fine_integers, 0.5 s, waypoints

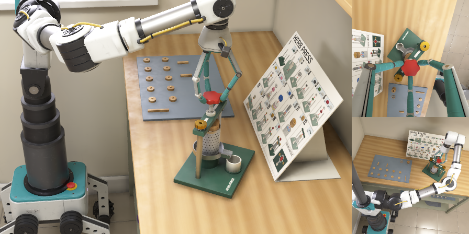R 535 -540 240, 0 0 -100, -93 38 0, 46, tips 0 -29 199, 26 15 199, -25 14 199. Base. Camera 272 -1814 1025, 11 83 -55, 99 -12 2
53487,-53969,24025,17494,-26093,15,4551,0,-2852,19867,2585,1469,19909,-2539,1446,19919,0,0,0

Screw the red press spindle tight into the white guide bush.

53425,-53936,23921,-973,-31402,-21,3046,0,-1001,19364,28,238,19108,-30,-39,19034,-11,-14,1
